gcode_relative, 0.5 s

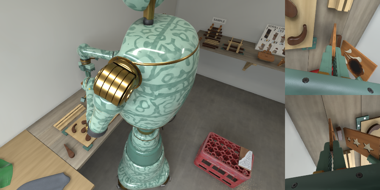R 516 -145 955, -3 15 -99, -99 15 5, 5. L 429 -33 917, 43 -28 -86, 87 -13 48, 5. Base. Camera -159 528 1667, 25 -66 -71, -93 -38 3

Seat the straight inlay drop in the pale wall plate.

T1 G91 G1 X-5.1 Y1.2 Z-7.2 A0.0 B-0.4 C0.1 S0.0
T2 G91 G1 X-4.2 Y0.5 Z-23.0 A-1.6 B-9.4 C0.1 S0.0
